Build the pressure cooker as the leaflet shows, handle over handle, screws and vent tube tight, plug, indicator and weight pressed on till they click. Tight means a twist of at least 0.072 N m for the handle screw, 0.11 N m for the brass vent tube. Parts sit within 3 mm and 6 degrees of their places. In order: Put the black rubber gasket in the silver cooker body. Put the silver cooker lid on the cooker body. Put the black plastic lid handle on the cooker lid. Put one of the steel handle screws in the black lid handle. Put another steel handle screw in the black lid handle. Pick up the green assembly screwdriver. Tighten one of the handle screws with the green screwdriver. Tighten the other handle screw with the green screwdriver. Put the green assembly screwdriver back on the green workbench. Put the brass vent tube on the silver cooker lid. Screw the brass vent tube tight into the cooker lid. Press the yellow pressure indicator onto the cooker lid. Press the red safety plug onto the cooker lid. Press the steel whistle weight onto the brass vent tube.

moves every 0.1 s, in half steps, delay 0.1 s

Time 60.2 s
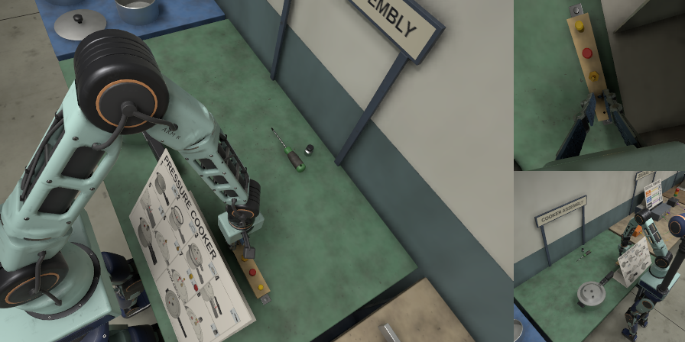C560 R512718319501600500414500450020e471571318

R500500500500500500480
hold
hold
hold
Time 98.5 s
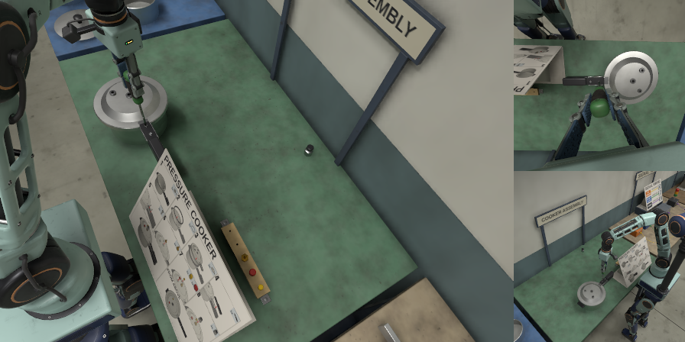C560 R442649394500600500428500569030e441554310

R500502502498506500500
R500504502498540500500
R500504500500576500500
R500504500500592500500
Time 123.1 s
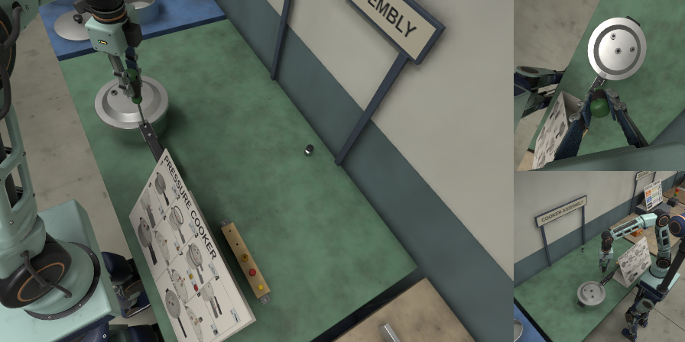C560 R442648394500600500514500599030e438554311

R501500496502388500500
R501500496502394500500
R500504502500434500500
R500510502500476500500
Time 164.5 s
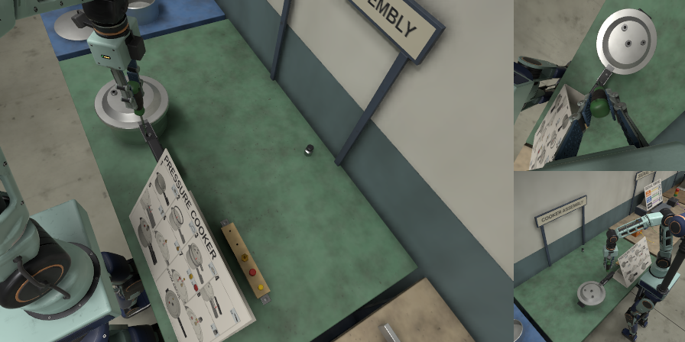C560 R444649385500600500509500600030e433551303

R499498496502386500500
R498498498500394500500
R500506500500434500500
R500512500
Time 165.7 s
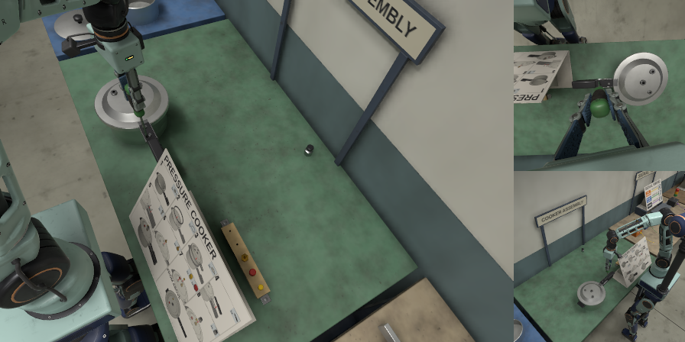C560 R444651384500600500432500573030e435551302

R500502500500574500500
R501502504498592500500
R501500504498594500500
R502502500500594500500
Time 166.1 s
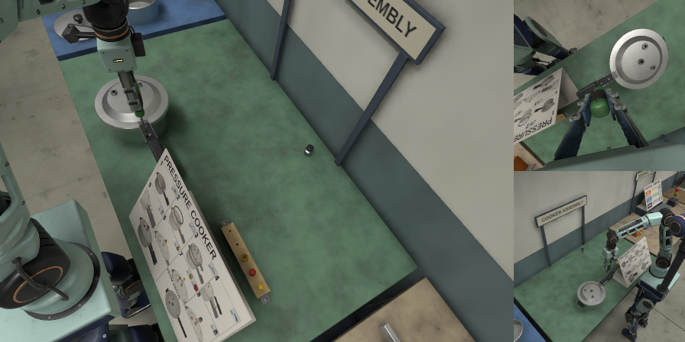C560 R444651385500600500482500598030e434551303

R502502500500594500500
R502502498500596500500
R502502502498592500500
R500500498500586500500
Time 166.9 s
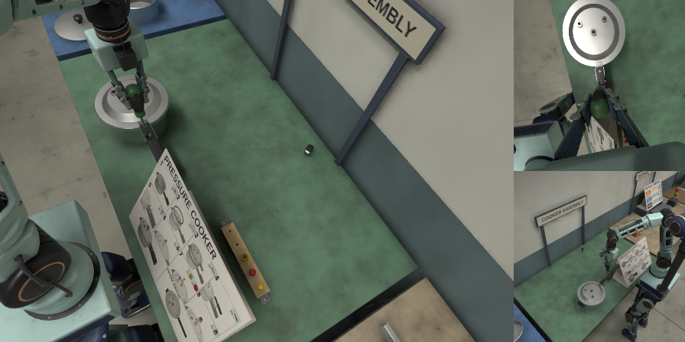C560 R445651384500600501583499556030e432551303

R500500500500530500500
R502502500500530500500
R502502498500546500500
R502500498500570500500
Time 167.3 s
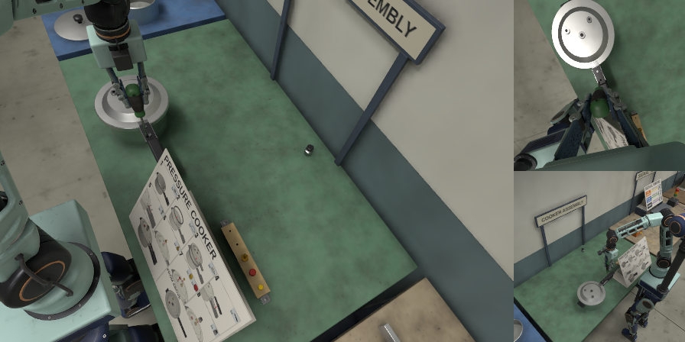C560 R445651385500600500594500535030e432551304

R501500496500588500500
R500502500498594500500
R500502500498596500500
R498500498500594500500
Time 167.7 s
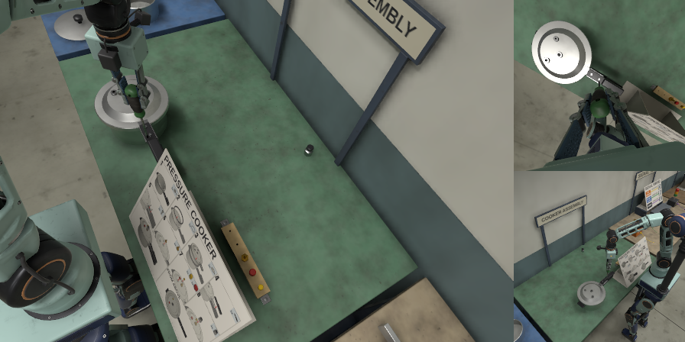C560 R445651384500600500598500478030e431551303

R498500498500594500500
R498502498500594500500
R500502498500594500500
R500500498500596500500
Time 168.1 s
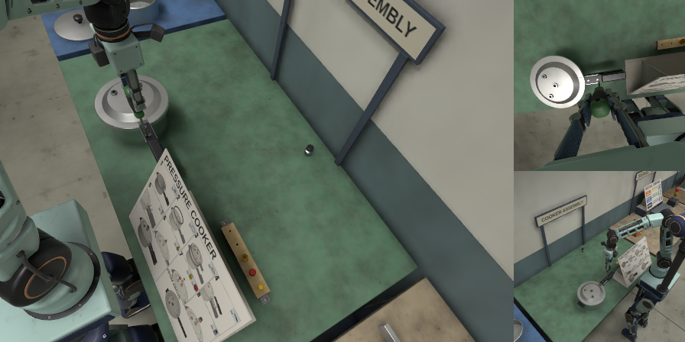C560 R445651384500600500552500415030e430550303

R498500498500596500500
R498502498500594500500
R498502498500594500500
R496502499500594500500
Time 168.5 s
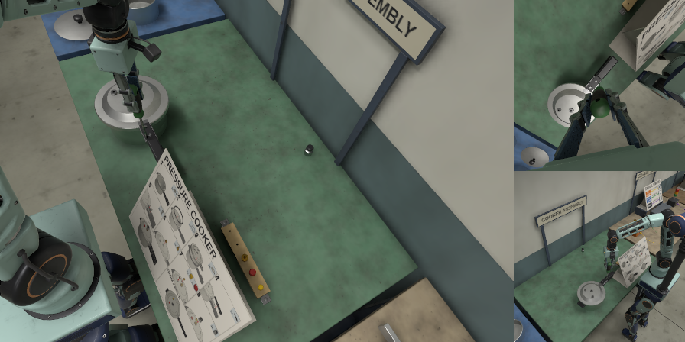C560 R445650383500600500483500401030e429550303

R496500501498594500500
R498500500500586502500
R502502502500550502500
R500502500500516500500
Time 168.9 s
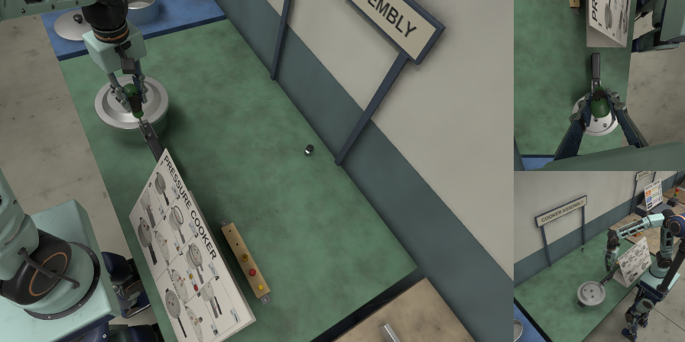C560 R444650383500600500427500431030e429550303

hold
hold
hold
R500494500
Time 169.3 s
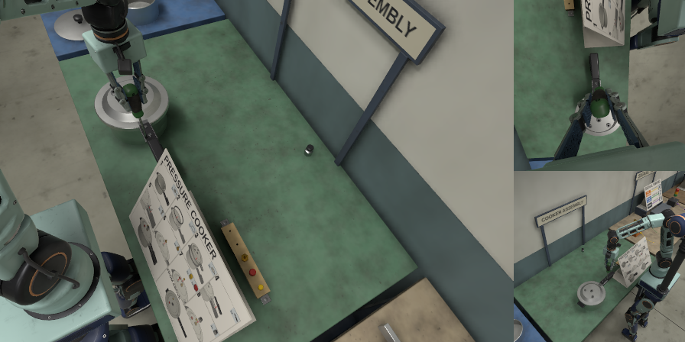C560 R444651383500600500425500434030e429550303

R500488500500492500500
R500490500500452500500
R502496500500410500500
R504500501500392500500
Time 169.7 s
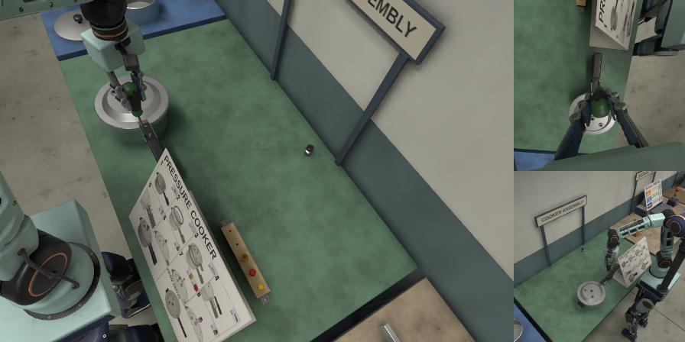C560 R444649383500600500445500417030e429550302

R503500503500388502500
R504498503500388502500
R502498500502388500500
R502500500502386500500
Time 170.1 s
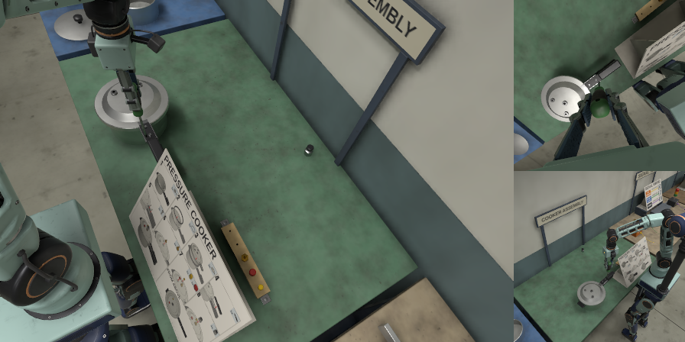C560 R445649384500600499514499401030e430550303

R500500502500386500500
R501500504500388500500
R499500504500386500500
R500498500502386500500
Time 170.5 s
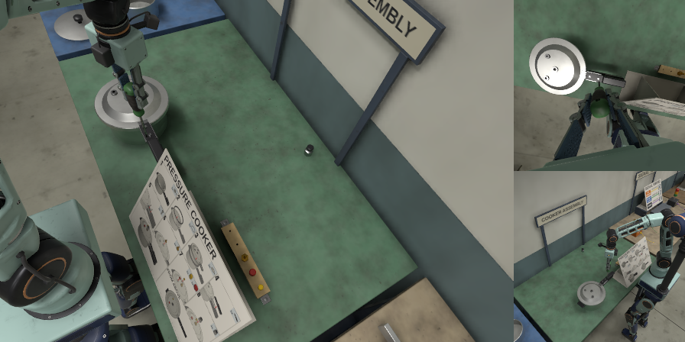C560 R445649384500600500590500456030e431550303

R500500500502388500500
R498500502500386500500
R498500502500388500500
R498498502500388500500
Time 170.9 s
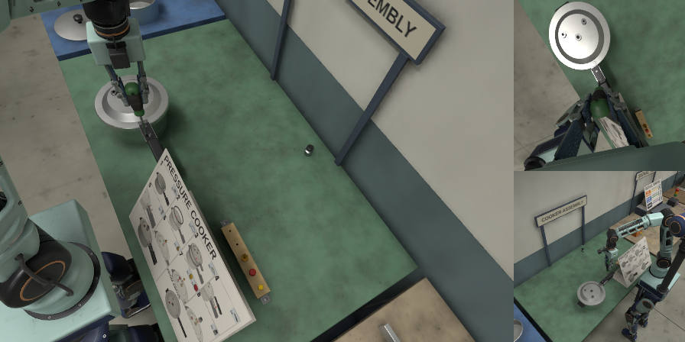C560 R445649384500600500592500540030e432550303

R498500500500388500500
R498500502500386500500
R500500498502386500500
R498500498502388500500
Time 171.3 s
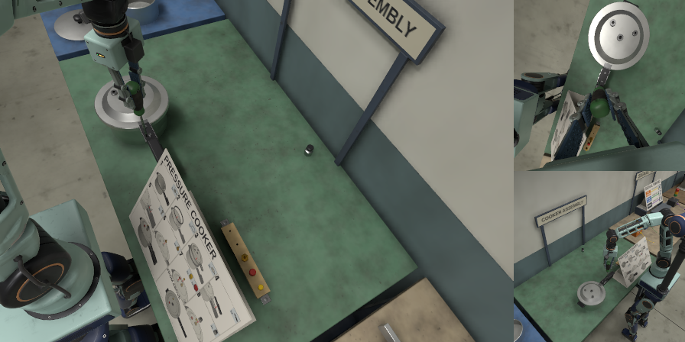C560 R444649385500600500539500592030e433551303

R496498499500388500500
R500498500500386500500
R498500500500394500500
R498506498500434500500
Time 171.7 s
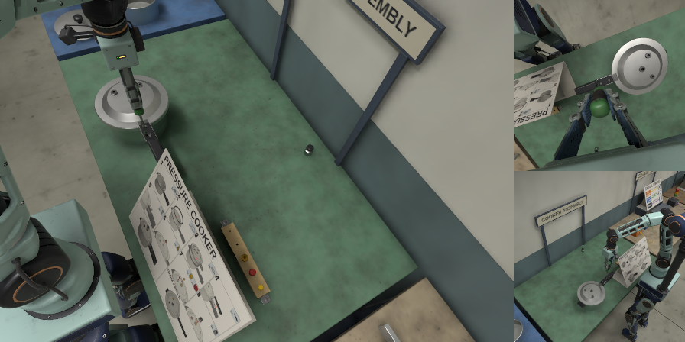C560 R444649384500600500448500585030e434551302

R500510500500478500500
R502508500
hold
hold
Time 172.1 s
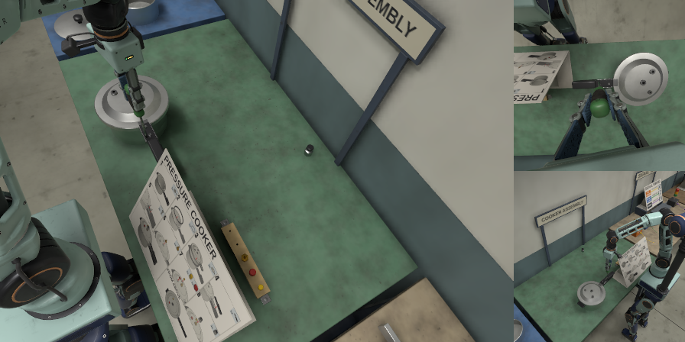C560 R444651384500600500432500574030e435551303

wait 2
R500500500
R498502500500506500500
R500502500500538500500
R500502500500572500500
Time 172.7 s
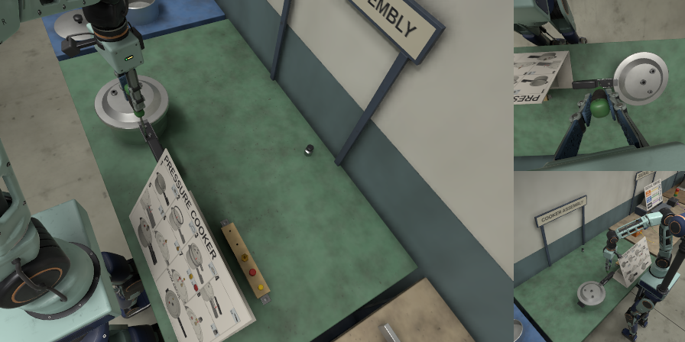C560 R444651384500600500434500575030e435551303

R500502500500590500500
R500502500500592500500
R500502500500592500500
R503502503498590502500
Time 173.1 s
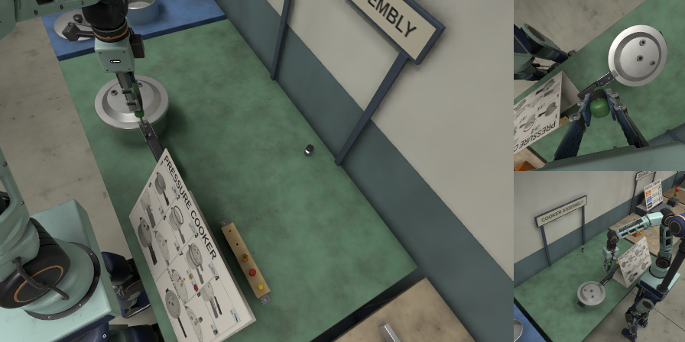C560 R444651384500600501490499599030e433551302

R503502503498590502500
R502502502498594500500
R500500498500592498500
R502500498500590500500
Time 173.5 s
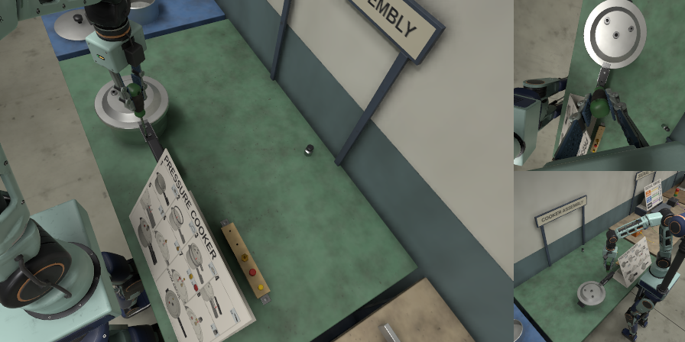C560 R445651385500600500556500583030e433551304

R502502498500590500500
R502502500498594500500
R500500500498594500500
R501500496500592500500
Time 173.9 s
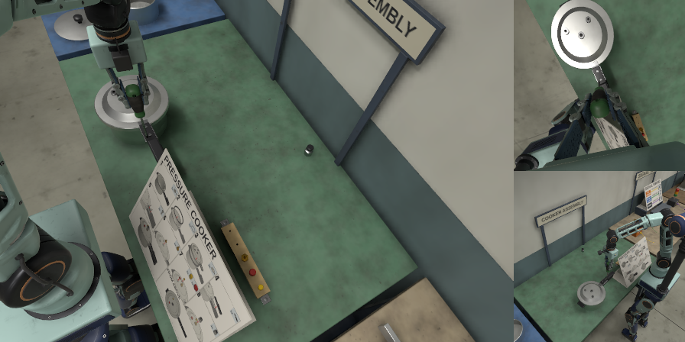C560 R445651384500600500596500528030e432551303

R501502496500592500500
R500502500498590500500
R500500500498592500500
R498502498500592500500
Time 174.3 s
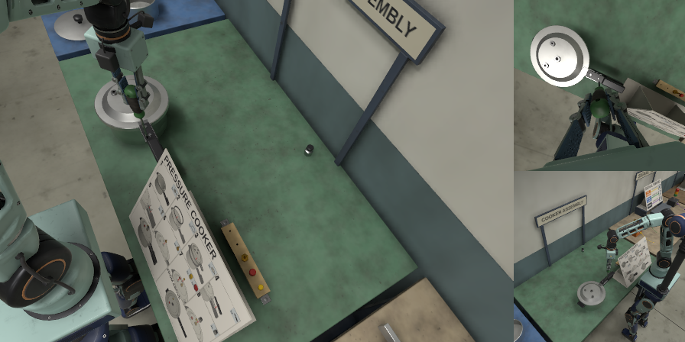C560 R445651384500600500592500460030e431551303

R499502496500592500500
R498500498500592500500
R498500498500590500500
R498502498500590500500
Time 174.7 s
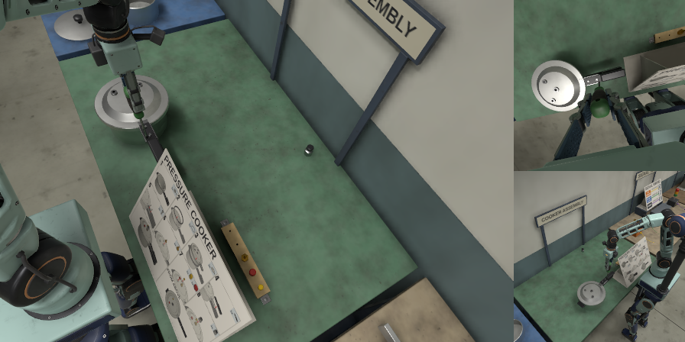C560 R445650383500600500544500410030e430550303

R497502497500592500500
R500502502498592502500
R500502500500592502500
R498502500500592500500
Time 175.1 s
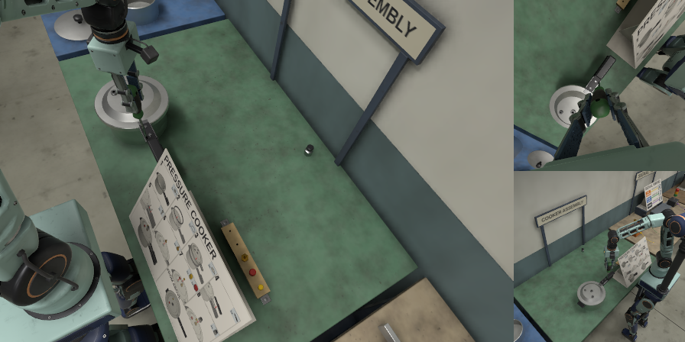C560 R445650383500600500477500403030e429550303

R496502499500592500500
R496502499500592500500
R498500500500592500500
R498502502500582500500
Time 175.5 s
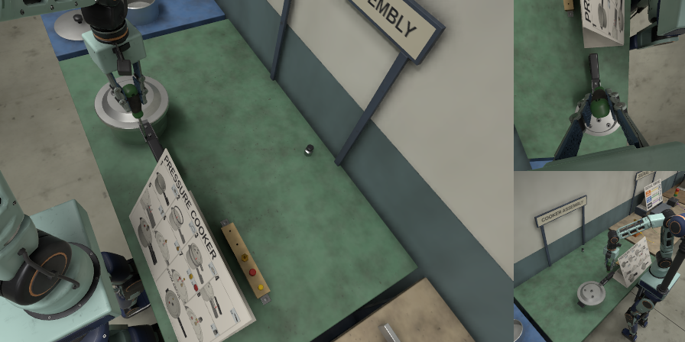C560 R444651383500600500425500434030e428550302

R499502504498550500500
hold
R500502500500502500500
hold
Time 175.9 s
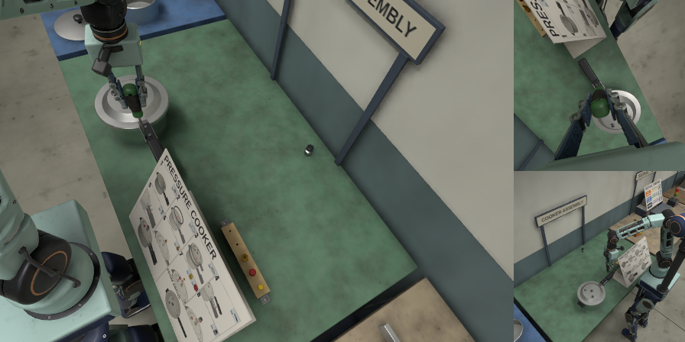C560 R444651383500600499403500477030e428550303

R500500500
R500494500
R500488500500488500500
R500490500500448500500
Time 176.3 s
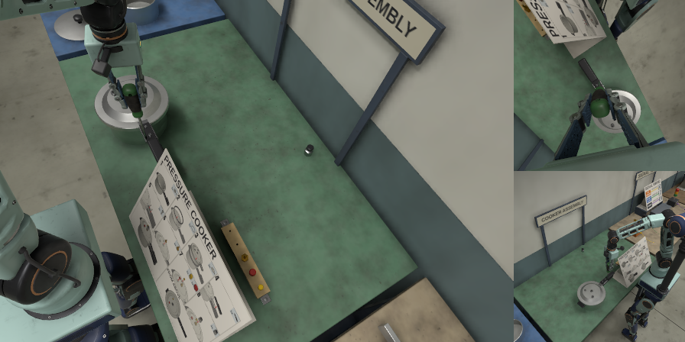C560 R444650383500600500403500477030e428550303

R502496498500406500500
R506500501500390502500
R504500499502386502500
R502500498502388500500
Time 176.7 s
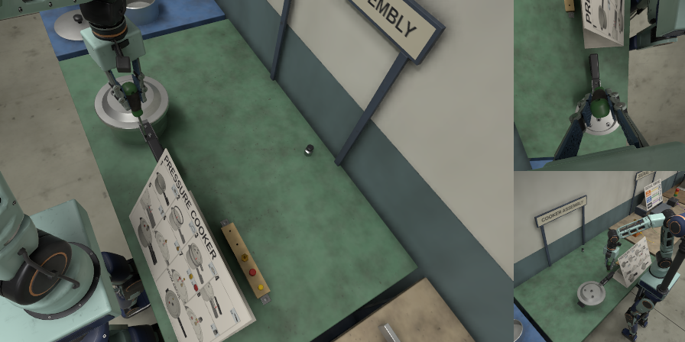C560 R444649383500600500432500426030e429550302

R502498502500386500500
R504500503500386500500
R502500502500386500500
R502500498502388500500
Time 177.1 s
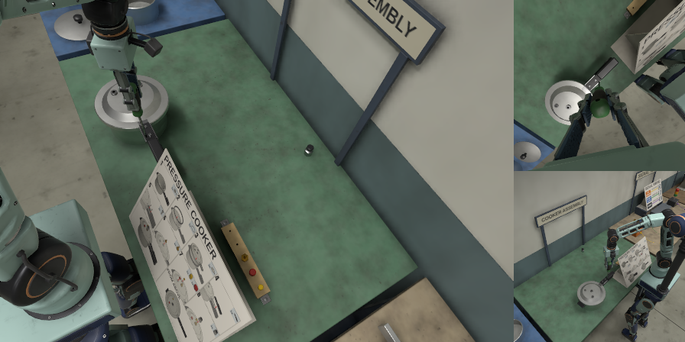C560 R445649383500600500512500401030e430550302

R499498504500386500500
R501500504500386500500
R499500504500386500500
R498500502500388500500
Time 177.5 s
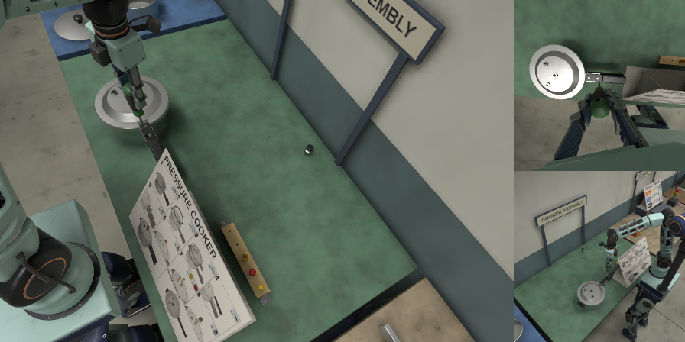C560 R445649384500600500576500435030e431550303

R500498502500386500500
R501500504500386502500
R502500500502386502500
R498500500502384500500
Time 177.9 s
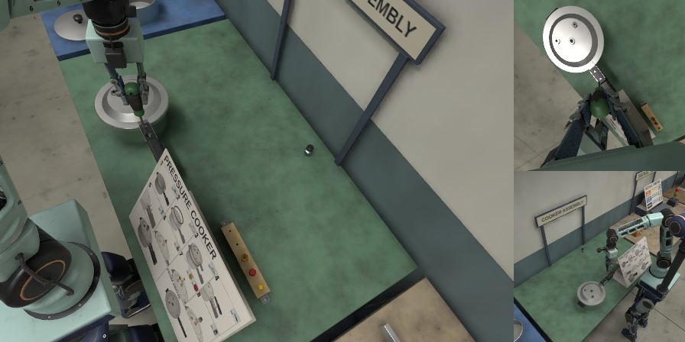C560 R445649384500600500597500525030e432551303

R496498499502386500500
R498500502500386500500
R500500500500386500500
R498500498502388500500
